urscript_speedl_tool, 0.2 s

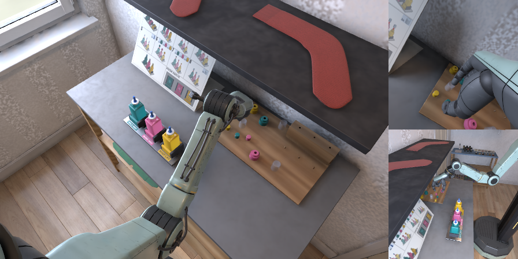R 115 764 552, -5 100 7, 66 -2 75, 28, tips 19 24 149, 20 89 150, 8 52 90, -13 49 79. Base. Camera 888, -1 83 55, 100 1 0

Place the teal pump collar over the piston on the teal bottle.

speedl(in_tool([-0.111, 0.192, 0.075, 0.06, -0.16, -0.06]), a=5)
rq_move(194)
set_thumb([0.000, 0.000, 0.000])
set_index([0.000, 0.000, 0.000])
set_middle([0.000, 0.000, 0.000])
set_ring([0.000, 0.000, 0.000])
set_base([0.000, 0.000, 0.00])
